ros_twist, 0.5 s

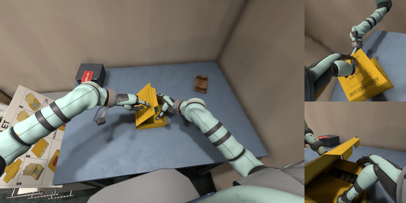R 446 -156 821, 13 67 -73, 98 -17 1, 81, tips 14 -16 100, 17 95 101, 5 95 102. L 423 -64 887, 1 -30 -95, -4 95 -30, 0, tips 27 -66 79, 25 -93 102, 5 -34 54. Base. Head -17 50. Camera 113 -23 1390, 54 -19 -82, -29 -96 3

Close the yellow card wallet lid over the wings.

right_twist: {linear: {x: 0.000, y: -0.001, z: 0.000}, angular: {x: 0.00, y: 0.00, z: 0.00}}
right_gripper: {position: 0.081}
right_thumb: {thumb_x: 0.000, thumb_y: 0.000, thumb_z: 0.000}
right_index: {index_x: 0.000, index_y: 0.000, index_z: 0.000}
right_middle: {middle_x: 0.000, middle_y: 0.000, middle_z: 0.000}
left_twist: {linear: {x: -0.005, y: -0.032, z: -0.021}, angular: {x: 0.10, y: 0.00, z: 0.00}}
left_gripper: {position: 0.000}
left_thumb: {thumb_x: 0.000, thumb_y: 0.000, thumb_z: 0.000}
left_index: {index_x: -0.001, index_y: 0.004, index_z: 0.000}
left_middle: {middle_x: 0.000, middle_y: 0.000, middle_z: 0.000}
cmd_vel: {linear: {x: 0.000, y: 0.000}, angular: {z: 0.000}}
head: {pan: 0.00, tilt: 0.00}
